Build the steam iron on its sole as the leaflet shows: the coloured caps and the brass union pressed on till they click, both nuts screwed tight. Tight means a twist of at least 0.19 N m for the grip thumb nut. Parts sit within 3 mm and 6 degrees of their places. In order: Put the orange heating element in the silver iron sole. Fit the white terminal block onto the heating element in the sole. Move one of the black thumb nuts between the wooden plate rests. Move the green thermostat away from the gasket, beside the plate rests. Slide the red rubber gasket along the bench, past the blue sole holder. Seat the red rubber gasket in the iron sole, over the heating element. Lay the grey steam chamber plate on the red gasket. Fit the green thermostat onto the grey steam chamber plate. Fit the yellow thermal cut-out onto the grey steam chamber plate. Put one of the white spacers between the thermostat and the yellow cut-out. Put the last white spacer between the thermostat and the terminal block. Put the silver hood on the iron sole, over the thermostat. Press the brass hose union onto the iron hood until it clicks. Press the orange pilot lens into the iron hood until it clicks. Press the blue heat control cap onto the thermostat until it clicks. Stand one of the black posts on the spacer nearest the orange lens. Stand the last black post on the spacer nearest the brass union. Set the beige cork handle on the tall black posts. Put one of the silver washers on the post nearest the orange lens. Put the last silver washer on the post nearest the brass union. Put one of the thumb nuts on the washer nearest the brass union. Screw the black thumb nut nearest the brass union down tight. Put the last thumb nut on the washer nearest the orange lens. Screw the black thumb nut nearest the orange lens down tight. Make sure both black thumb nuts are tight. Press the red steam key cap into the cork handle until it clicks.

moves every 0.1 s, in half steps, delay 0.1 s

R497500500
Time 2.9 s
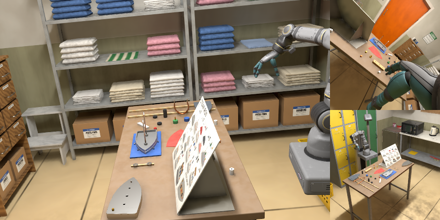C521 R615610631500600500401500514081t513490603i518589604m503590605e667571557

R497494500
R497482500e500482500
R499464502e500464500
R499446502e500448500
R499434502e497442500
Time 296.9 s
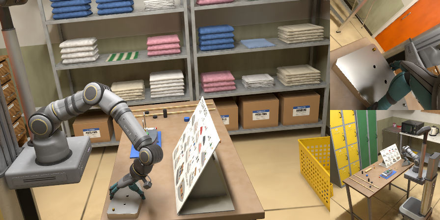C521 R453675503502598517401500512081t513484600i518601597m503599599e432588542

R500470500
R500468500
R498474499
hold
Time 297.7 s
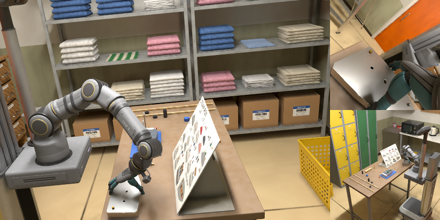C521 R453670502502598517401500512081t513484600i519600597m503599599e431585543

R500486500500492500500
R500476503497482500500
R501470508496470499500
R501474514494460500500
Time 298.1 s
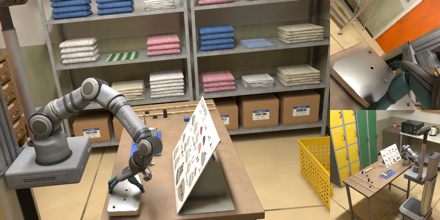C521 R453668503501599517400500506081t513484600i519600597m503599599e431584544

R503478518494454500500
R503482518494450500500
R504482520496448499500t499520505i498488504m501490502
R504482520494448498500
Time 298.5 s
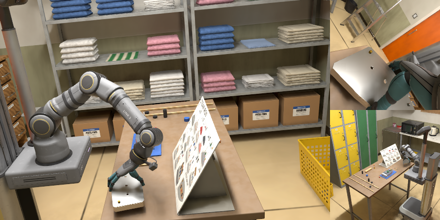C521 R454665505498599514402500481081t513484600i518600597m503599599e429579550

R503482521494450498500
R503482521493450499500
R503482524493450499500
R505480528494448498500
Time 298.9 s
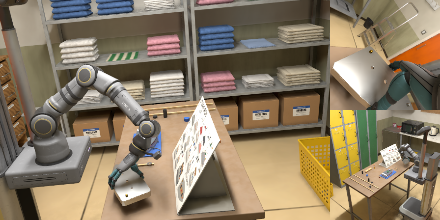C521 R454662508495599509411500454081t512484600i518600597m503599599e425574557

R506478534495448496500
R506476536497448497500
R506474536497450497500
R506472536495450496500
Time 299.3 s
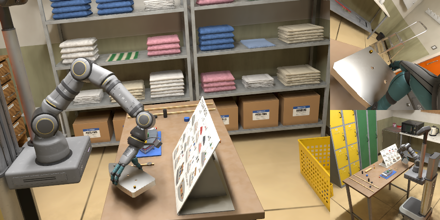C521 R455659514495600505428500431081t512484600i518600597m503599599e419568563

R504472538495450496500
R504470538495450496500
R506470539495450496500
R505468541498450496500
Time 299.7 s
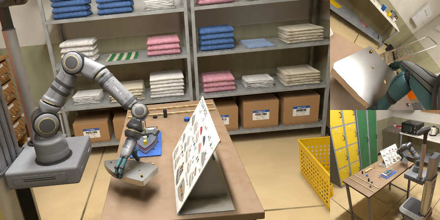C521 R456654519496600502450499414081t512484600i518600597m503599599e411562566

R506466545498450496500
R507462548498450496500
R507462551500450497500
R507462553500448497500
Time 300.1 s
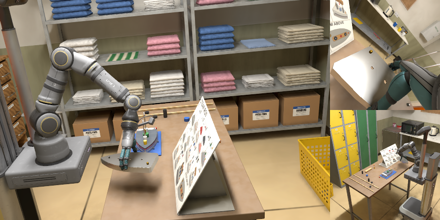C521 R457650526498600500472499404081t512484600i518600597m503599599e401556567

R506462555500448497500
R506462555500448497500
R507460556500450497500t501521505i500489504
R508460559498450499500
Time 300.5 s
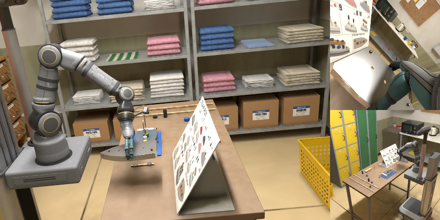C521 R458643536500600499504499400081t512484600i518600597m503599599e391551563

R506458563500450500500
R508458567500448500500
R508460570500448500500
R509464573500448500500
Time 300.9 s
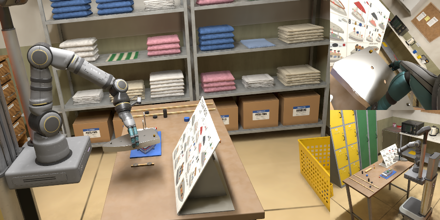C521 R459637546501600499532499405081t513485600i518600597m503599599e383549557

R506468576500450500500
R506472579500450500500
R507474582503450500500
R508476586503448500500
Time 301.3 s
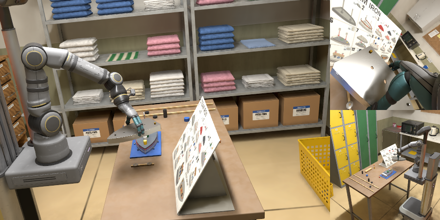C521 R460632558501600499557498418081t513485600i518600597m503599599e378549553

R510478590502448501500
R509480594500448500500
R509484597500450500500
R508490602500450500500
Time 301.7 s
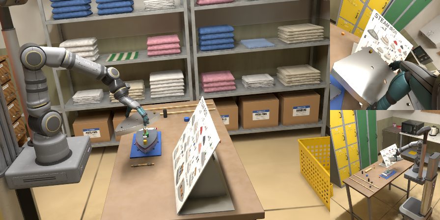C521 R461629573501600499578499437081t513485600i518600597m503599599e377548552

R508498604500450500500
R509504607503448500500
R509508610503448500500
R509510613503448500500
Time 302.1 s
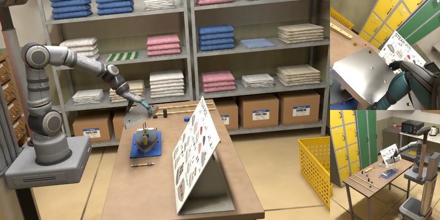C521 R462629590501600500592499462081t513485600i519600597m503599599e378549556

R508512614500450500500t501520505i498490504m500489503
R507512609500452500500
R507510590500462500500
R505506568503470500500
